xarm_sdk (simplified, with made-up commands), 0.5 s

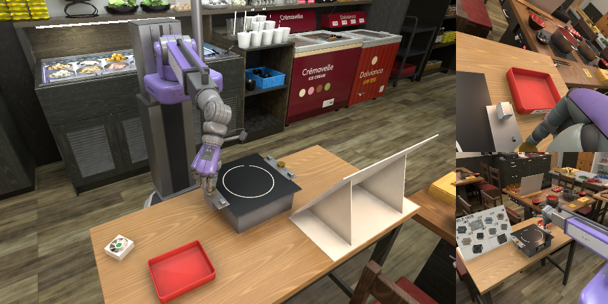R 698 -212 116, -2 0 -100, 62 -79 -1, 4, tips 15 30 121, 15 66 123, 7 33 77, -8 29 70, -16 30 60. Base. Camera 1265 -534 668, -70 47 -54, 56 83 0
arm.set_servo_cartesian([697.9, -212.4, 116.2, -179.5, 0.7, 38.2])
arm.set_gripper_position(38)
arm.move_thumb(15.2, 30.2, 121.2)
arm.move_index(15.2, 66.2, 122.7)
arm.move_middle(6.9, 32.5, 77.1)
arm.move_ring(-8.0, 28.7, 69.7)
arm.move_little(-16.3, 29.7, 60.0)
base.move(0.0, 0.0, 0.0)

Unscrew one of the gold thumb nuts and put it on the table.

arm.set_servo_cartesian([697.8, -212.7, 116.3, -179.8, -0.1, 100.0])
arm.set_gripper_position(0)
arm.move_thumb(15.7, 41.8, 117.3)
arm.move_index(17.1, 52.2, 119.8)
arm.move_middle(7.0, 31.7, 71.8)
arm.move_ring(-7.9, 27.8, 64.8)
arm.move_little(-15.7, 30.8, 57.6)
